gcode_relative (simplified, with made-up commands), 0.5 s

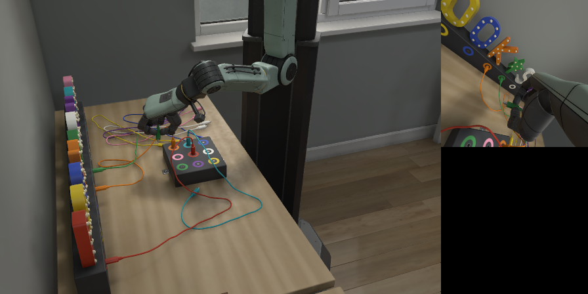R 331 -288 170, -28 -21 -94, 26 -96 14, 0, tips 22 46 128, 26 71 130, 8 54 76, -13 52 67. Base. Camera 1377 190 840, -81 -22 -53, -26 97 -1

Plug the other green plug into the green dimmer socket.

G91 G1 X1.5 Y41.1 Z-1.8 A-6.2 B18.8 C3.5 S0.0
